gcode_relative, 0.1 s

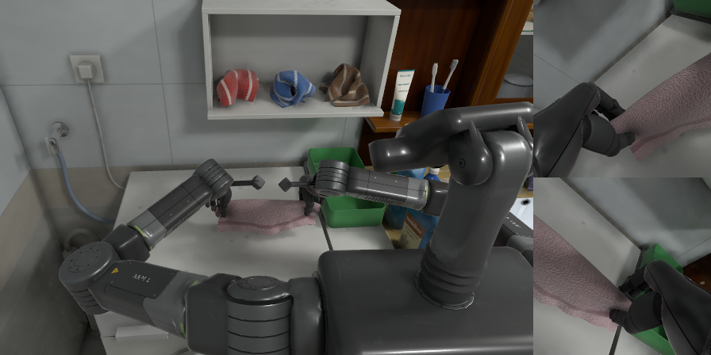R 537 71 91, 10 0 -100, 99 10 10, 9, tips 16 30 125, 22 56 126, 4 52 127, -12 47 122, -28 49 109. L 539 294 90, 10 0 -100, -100 1 -10, 9, tips 16 -30 125, 21 -55 126, 4 -54 126, -13 -47 122, -28 -49 109. Base. Camera -301 249 786, 81 -7 -58, -6 -100 3

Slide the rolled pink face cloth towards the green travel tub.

T1 G91 G1 X3.4 Y0.0 Z-0.1 A0.1 B-0.7 C-0.2 S0.5
T2 G91 G1 X4.1 Y-0.2 Z-0.3 A0.0 B-0.5 C0.0 S0.0
